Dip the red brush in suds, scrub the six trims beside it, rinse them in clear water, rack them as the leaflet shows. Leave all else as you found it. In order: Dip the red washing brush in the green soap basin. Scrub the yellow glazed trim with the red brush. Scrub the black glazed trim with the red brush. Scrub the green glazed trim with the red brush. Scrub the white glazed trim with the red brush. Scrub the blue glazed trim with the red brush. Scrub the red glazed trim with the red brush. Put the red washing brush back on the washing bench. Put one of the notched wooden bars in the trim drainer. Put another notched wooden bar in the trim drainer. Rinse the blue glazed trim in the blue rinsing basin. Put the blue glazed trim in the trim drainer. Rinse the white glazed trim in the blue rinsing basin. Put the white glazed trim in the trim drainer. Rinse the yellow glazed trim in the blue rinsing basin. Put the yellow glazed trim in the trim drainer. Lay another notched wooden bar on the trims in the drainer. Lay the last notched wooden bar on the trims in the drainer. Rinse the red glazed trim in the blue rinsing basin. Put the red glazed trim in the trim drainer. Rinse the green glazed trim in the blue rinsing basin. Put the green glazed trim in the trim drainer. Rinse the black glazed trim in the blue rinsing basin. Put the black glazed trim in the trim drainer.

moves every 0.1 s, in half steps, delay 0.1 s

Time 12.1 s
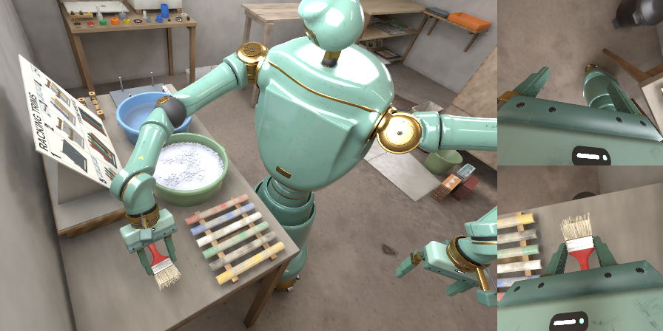C544 R470663328527588461417500444050e459620421 L629650316499600500405499530110e679565360

R495434576519530497500
R504458598527544494500
R508478611532552493500
R511486615534556493500
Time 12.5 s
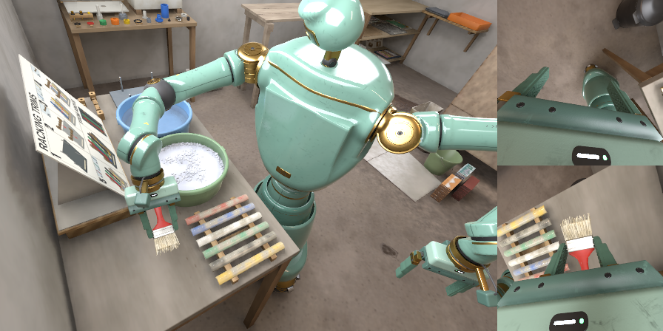C544 R470653347519593469405510471050e450614434 L629650316499600500405499530110e679565360

R511492617534558493500
R513492618536558492500e478494557
R513490618536558492500e483496554
R513490616536556494500
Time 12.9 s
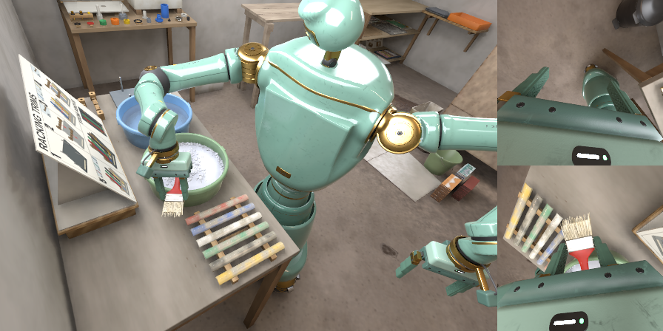C544 R473651374514598486404517523050e445613447 L629650316499600500405499530110e679565360

R515490618536556494500
R515490618536558492500
R515488618534558491500
R517488616534558493500
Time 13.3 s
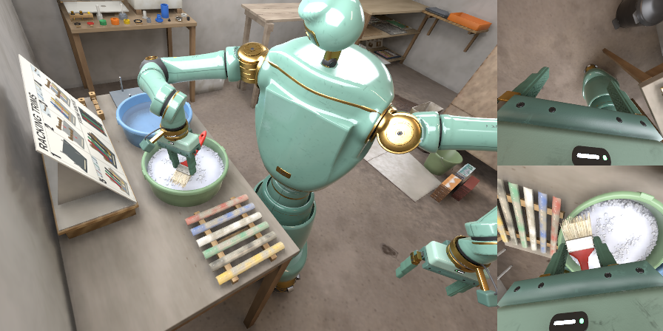C544 R476649396517599501420513559050e443612461 L629650316499600500405499530110e679565360

R518496612534556493500
R516510602532550493500
R509536566521532495500
R505562529511514498500
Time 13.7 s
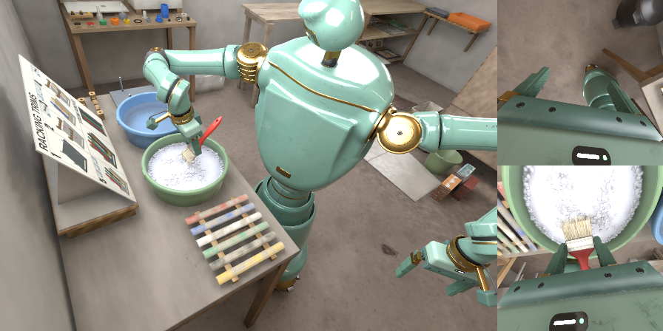C544 R479653417523596514446500584050e443612475 L629650316499600500405499530110e679565360

R503576509
R502574498500502500500
R513554484
R522530467
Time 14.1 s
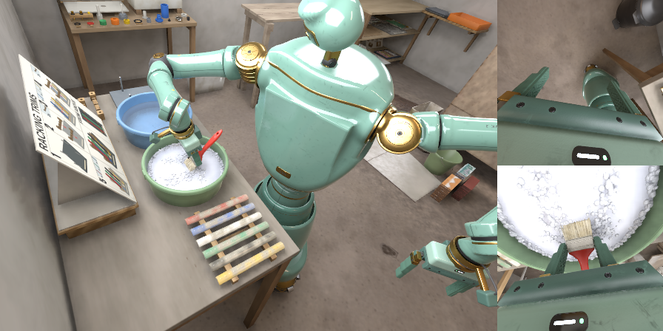C544 R480666416524596515447500585050e445619475 L629650316500600500405500530110e679565360

R525508458
R525490460
R518472475
R508458491
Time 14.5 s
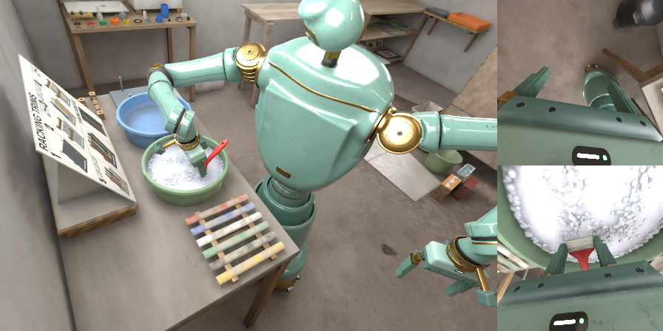C544 R485664408524596515447500585050e445621465 L629650316500600500405500531110e679565360

R502464500
R500478500
R500486500
R500486500
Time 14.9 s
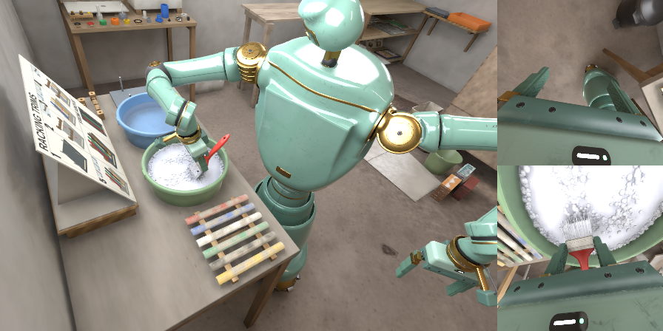C544 R485660407524596515447500585050e444619464 L629650316500600500405500530110e679565360

R500488502
R502488502
R502488500
R500488500
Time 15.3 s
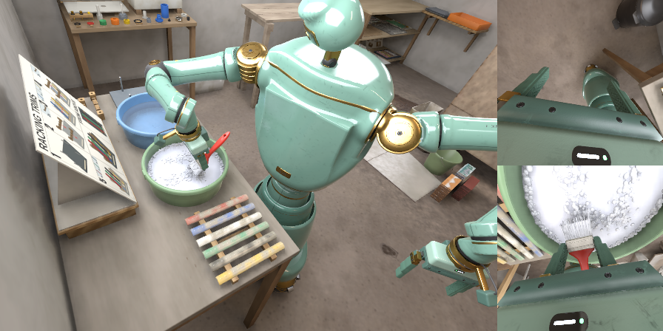C544 R485657407524596515447500585050e444618464 L629650316500600500405500530110e679565360

R500488500
R500488502
R502488502
R500488500
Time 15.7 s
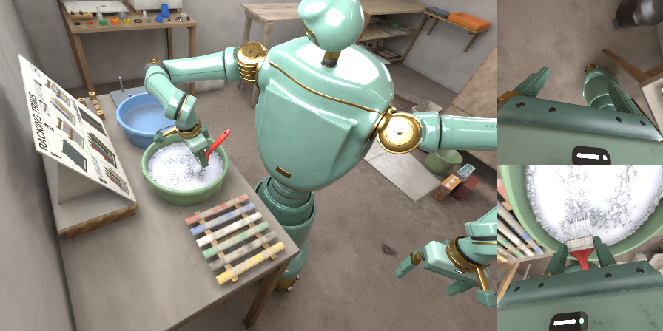C544 R485655408524596515447500585050e444617464 L629650316500600500405500530110e679565360

R500488500
R500488500
R502488500
R502488500
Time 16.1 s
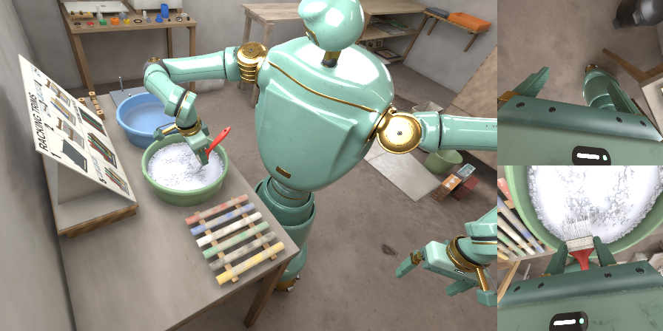C544 R485652407524596515447500585050e443616463 L629650316500600500405500530110e679565360

R500488502
R500488502
R500488500
R502488500
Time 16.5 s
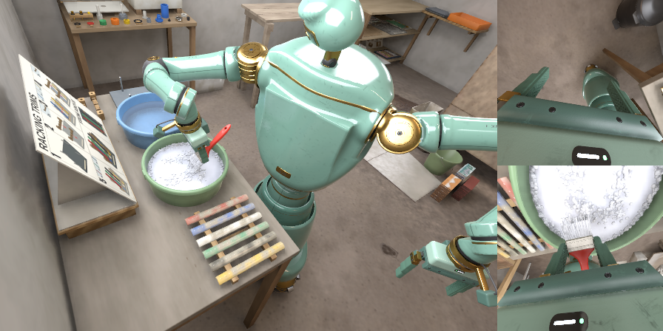C544 R485650407524596515447500585050e443614463 L629650316500600500405500530110e679565360

R500488500
R500488502
R500488502
R500488500
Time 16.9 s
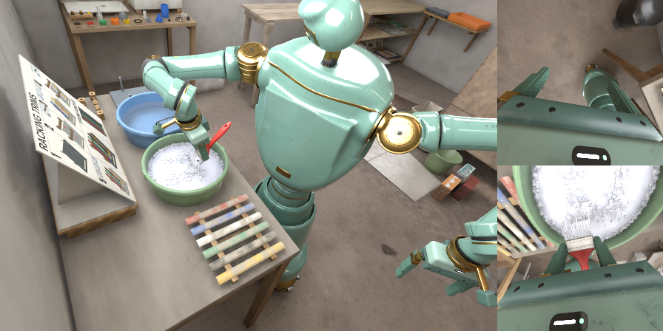C544 R485647408524596514447500585050e443613462 L629650316500600500405500530110e679565360

hold
hold
hold
hold
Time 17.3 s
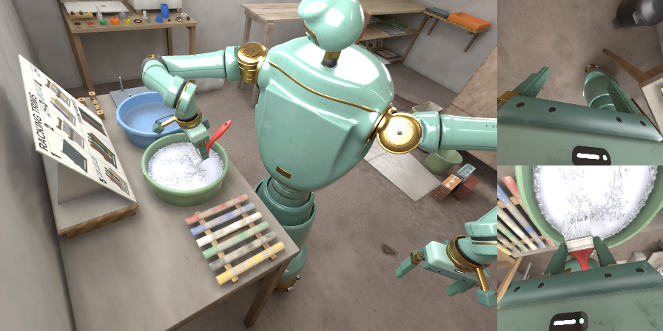C544 R485647407524596515447500585050e443613462 L629650316500600500405500530110e679565360

hold
R513500480500500502500
R526502456499500504500
R536504431497500506500
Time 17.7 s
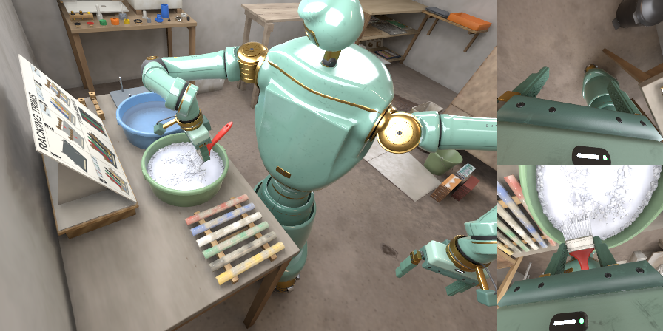C544 R489647401522596515447499585050e443613456 L629650316500600500405500530110e679565360

R542504416495500505500
R545504410495500507500e531512400
R547504411493500507500
R547506411493500507500
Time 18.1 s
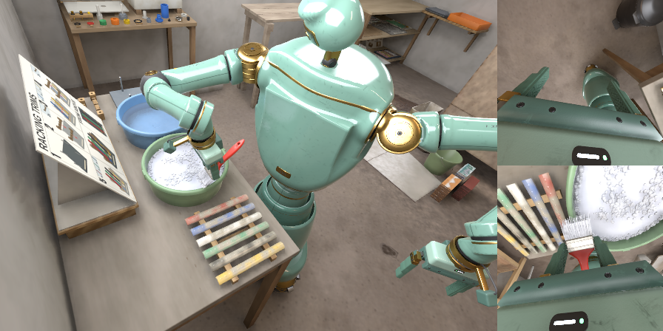C544 R498648382517598512447499585050e449615435 L629650316500600500405500531110e679565360

R548506409495500507500
R548504409495502507500
R547504411493500507500
R547504412493500507500
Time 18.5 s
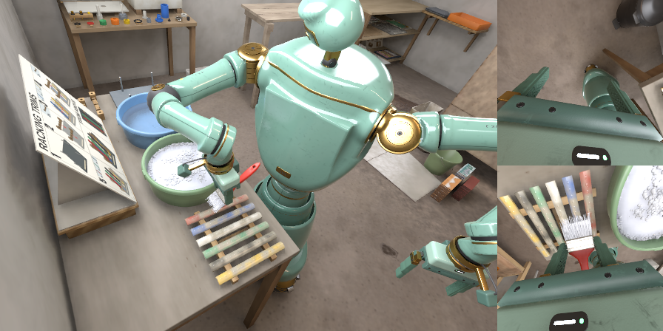C544 R507650365513599510447498585050e460613417 L629650316500600500405500530110e679565360

R546504408493500507500e560478431
R546506408493500505500e566476434
R545506410493502505500e573482439
R545514414493502507500
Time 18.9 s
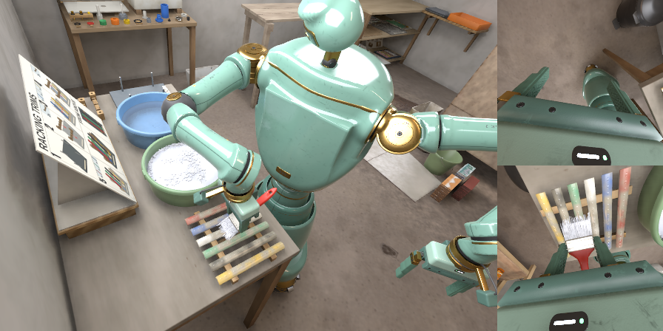C544 R517651345508599506448499585050e475608402 L629650316500600500405500530110e679565360

R541528422493500507500
R529556448e555514473
R512576476e528532492
R501570494
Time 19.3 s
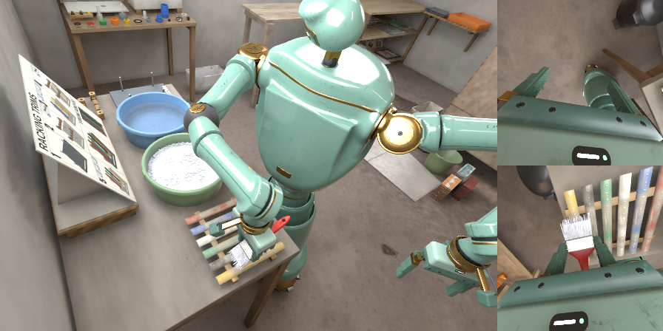C544 R523664333505600504448499585050e487611395 L629650316500600500405500531110e679565360

R500552500
R500538500
R500528500
R500514502
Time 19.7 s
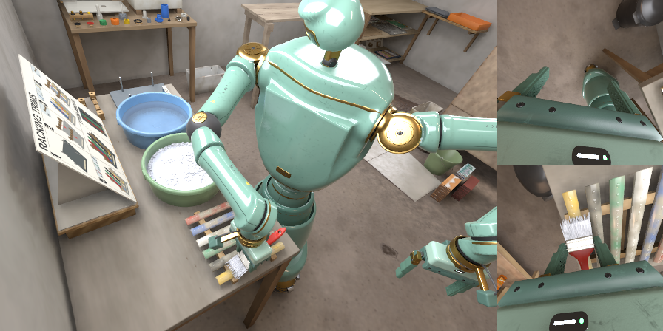C544 R523671333505600504448500585050e488616396 L629650316500600500405500530110e679565360

R498508502
hold
hold
R535506524
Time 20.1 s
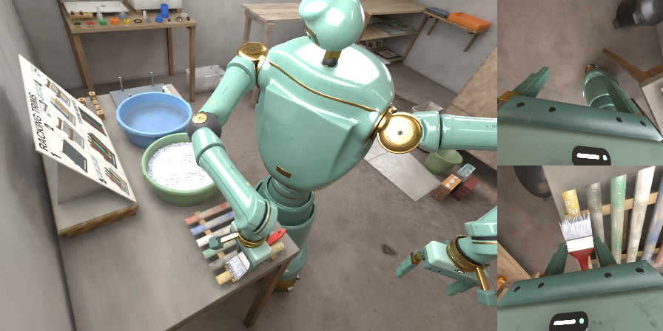C544 R523671334504600503448500585050e488616396 L629650316499600500405500530110e679565360

R571506546
R593504560e509508497
R599502565502500498500e517508495
R595502562
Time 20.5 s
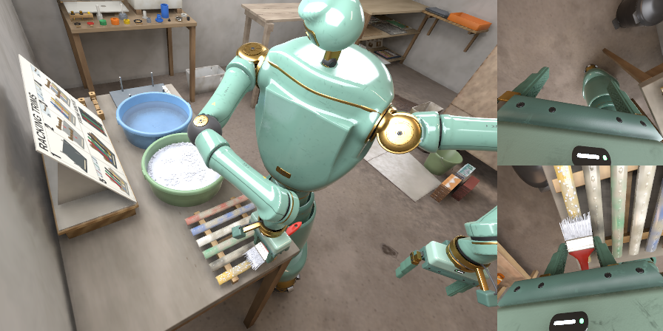C544 R543672345504600502448500585050e490618396 L629650316500600500405500531110e679565360

R581502552e524508492
R516502513e503490496
R450502471
R411502447
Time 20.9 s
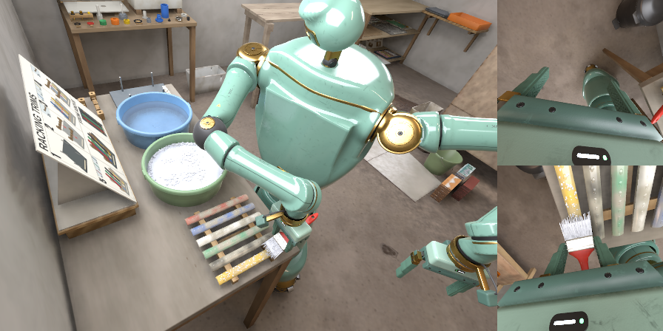C544 R545672347504600503447500585050e491617395 L629650316499600500405499531110e679565360

R402502441
R404502442
R419502452
R481502491
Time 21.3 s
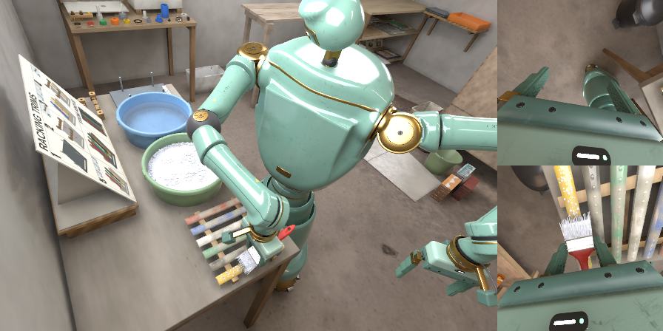C544 R526671335505600503448500585050e488613396 L629650316500600500405500530110e679565360

R551502533
R590502557
R597502563
R593502562
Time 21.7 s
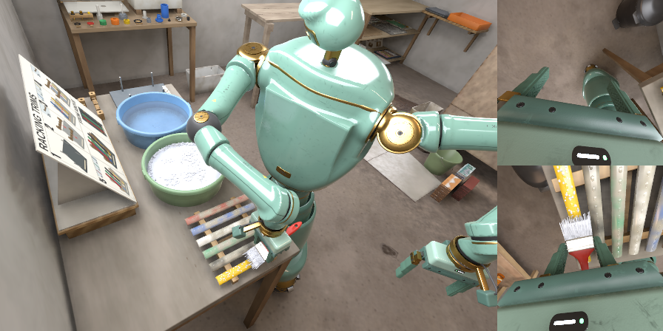C544 R540672344504600502448500585050e489615395 L629650316500600500405500531110e679565360

R579502552
R518502513e506512499
R450502471e483502505
R411502447e474492508
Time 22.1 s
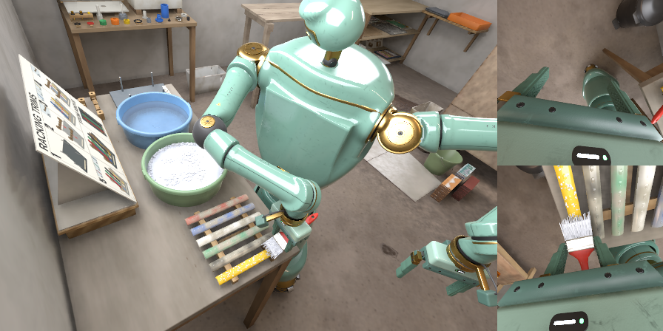C544 R545671347504600503447500585050e491616395 L629650316499600500405499530110e679565360

R402502441
R406502442
R411502449
R434494485
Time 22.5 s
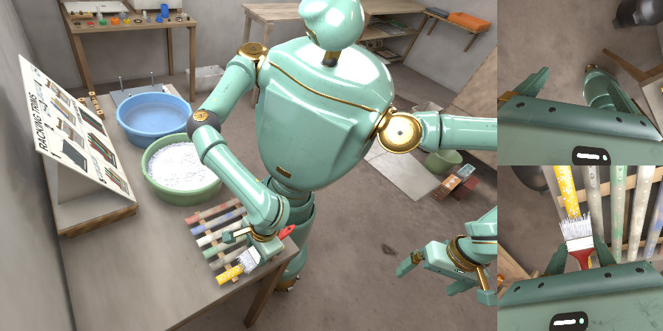C544 R525671335505600503448500585050e487613396 L629650316499600500405500530110e679565360

R456488523
R473494542
R491508543
R529512547
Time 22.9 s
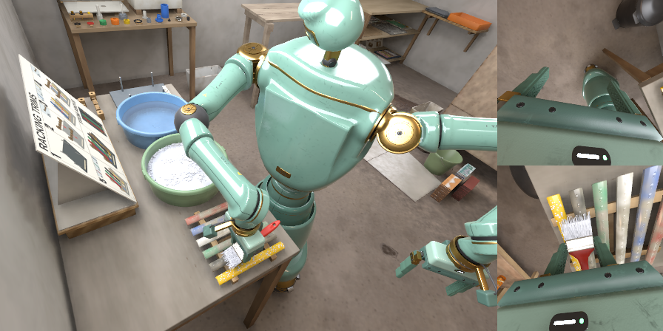C544 R519671342505600503448500585050e478614401 L629650316499600500405500531110e679565360

R566504552
R588502559
R594502558
R592502558e533524487
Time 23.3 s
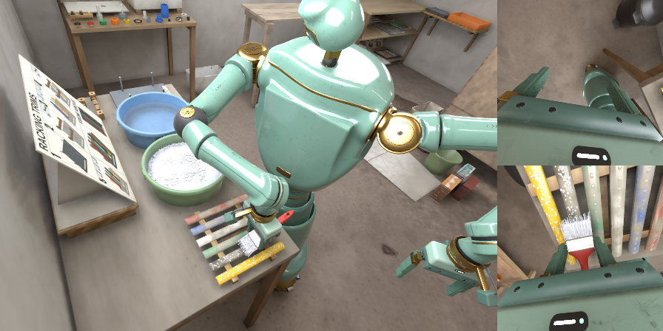C544 R535672353504600502448500585050e480616400 L629650316500600500405500530110e679565360

R577500549
R514500511
R449502467
R412502445
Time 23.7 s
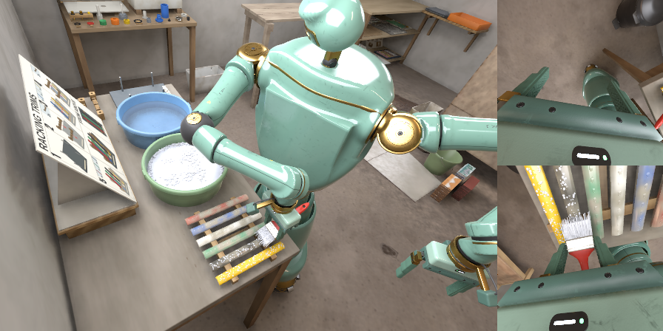C544 R537671354505600503447500585050e482618400 L629650316499600500405500530110e679565360

R404502442
R406502442
R421502450
R482502489
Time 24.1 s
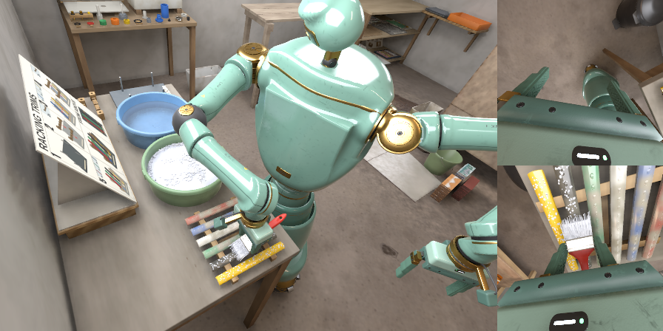C544 R520671343505600503448500585050e478614401 L629650316500600500405500530110e679565360

R547502532
R588502557
R597502561e526526492
R594502558
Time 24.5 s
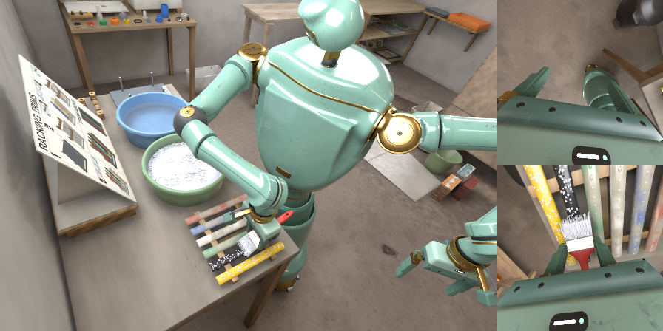C544 R535672353504600502448500585050e480617400 L629650316500600500405500530110e679565360

R581500552
R518500513
R450502469
R412502445
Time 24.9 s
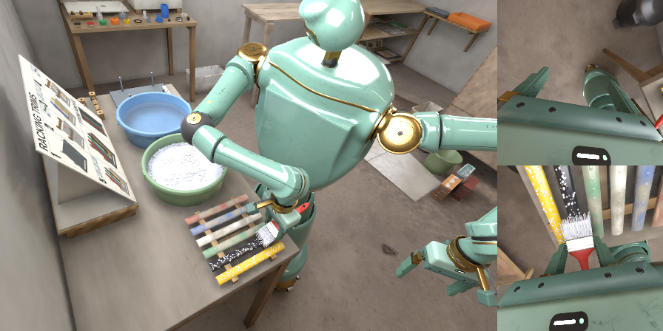C544 R540671355505600503447500585050e482618400 L629650316499600500405499530110e679565360

R402502441
R406502442
R413502449
R434494485
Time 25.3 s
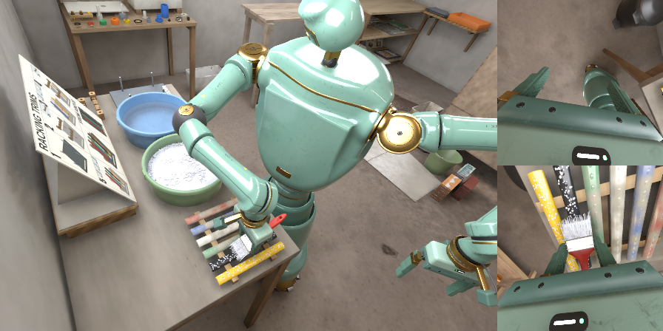C544 R520671344505600504447500585050e477614401 L629650316499600500405500530110e679565360

R456488523
R475494540
R486508538
R492510523
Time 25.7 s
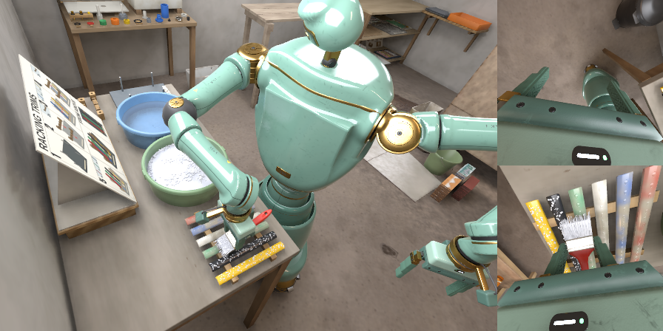C544 R513671351505600503448500585050e470614407 L629650316499600500405499530110e679565360

hold
R500502502
hold
R507502505
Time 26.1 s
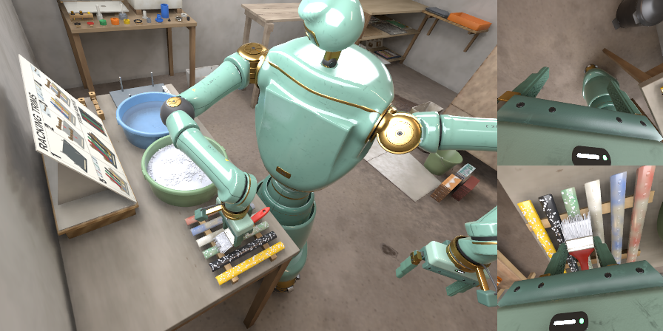C544 R513671351504600503448500585050e469614408 L629650316500600500405500530110e679565360

R537502524
R570502544e513522496
R590502557
R593502560
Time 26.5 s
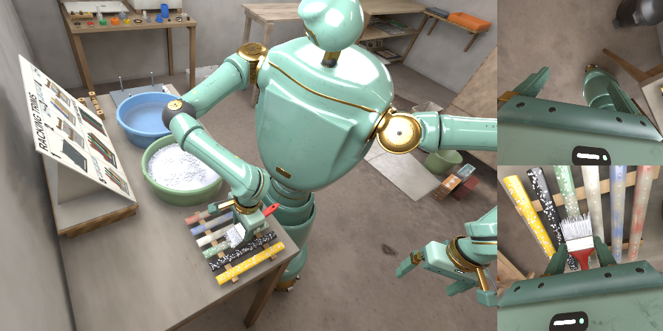C544 R525672358504600502448500585050e471617407 L629650316500600500405500531110e679565360

R592504558
R577504549
R516504511
R450502469
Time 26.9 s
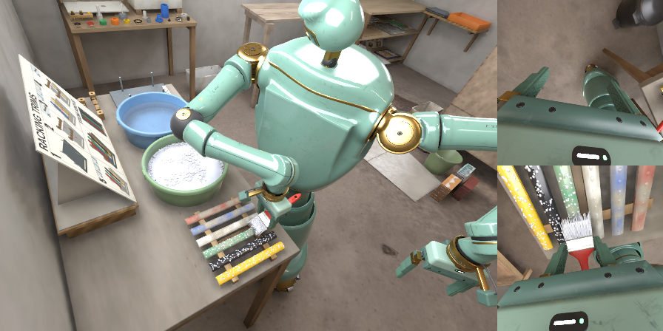C544 R537672365504600503447500585050e476619404 L629650316499600500405499530110e679565360

R413502447
R403504439
R405504440
R421504450
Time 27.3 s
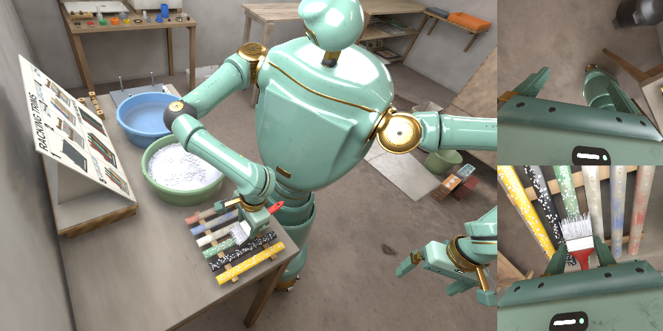C544 R519672355505600503447500585050e470615407 L629650316499600500405500530110e679565360

R481504491
R549502533
R588502555e522526491
R597502561
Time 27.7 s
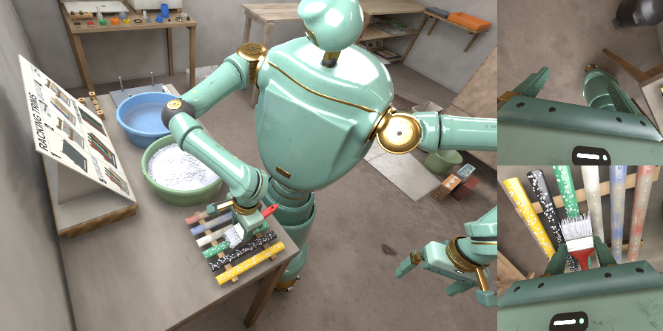C544 R525672358504600503448500585050e471617407 L629650316500600500405500531110e679565360

R593500560
R579500552
R516500511
R449502467
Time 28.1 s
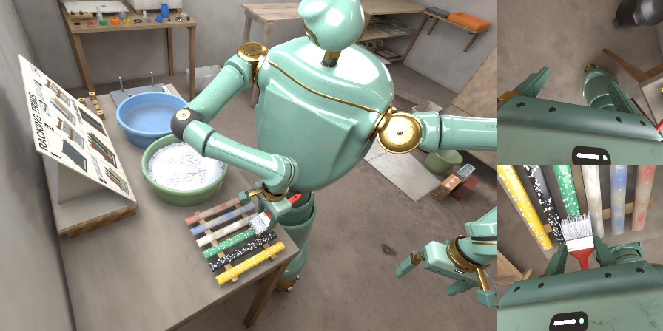C544 R538672367504600503447500585050e476620404 L629650316499600500405499530110e679565360

R412502445
R404502442
R404502442
R411500449
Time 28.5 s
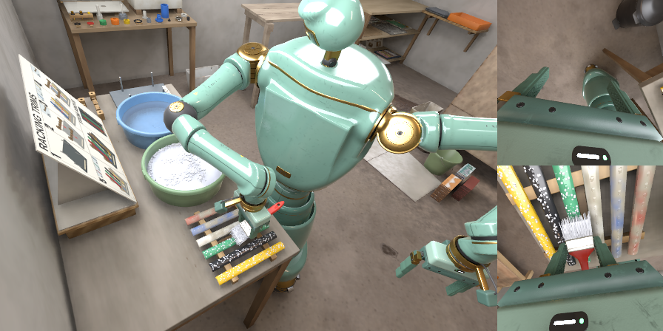C544 R519672355505600504447500585050e470616408 L629650316499600500405500530110e679565360

R434492485
R458488521
R475496540
R489508543
